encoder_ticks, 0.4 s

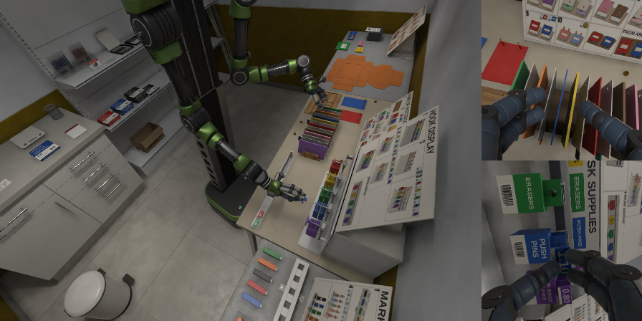R joints -3 -1 69 24 -19 -28, 634 -158 157, 98 21 2, -2 -1 100, 5, tips 0 -10 145, 12 12 147, -12 12 147. L joints 46 -17 112 53 -84 48, 429 399 215, 61 22 -77, 34 -94 0, 36, tips 0 27 145, 12 -26 147, -12 -26 147. Torso joints 839. Base. Camera 825 -608 996, -49 41 -77, 74 66 -12
2018,2035,2836,2318,1835,1725,5,0,-10,145,12,12,147,-12,12,147,2571,1857,3326,2650,1090,2599,36,0,27,145,12,-26,147,-12,-26,147,839,0,0,2048

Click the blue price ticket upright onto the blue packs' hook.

2008,2082,2755,2382,1895,1668,0,0,16,128,12,-11,135,-12,-12,135,2570,1858,3325,2650,1091,2600,36,0,27,145,12,-26,147,-12,-26,147,839,0,0,2048
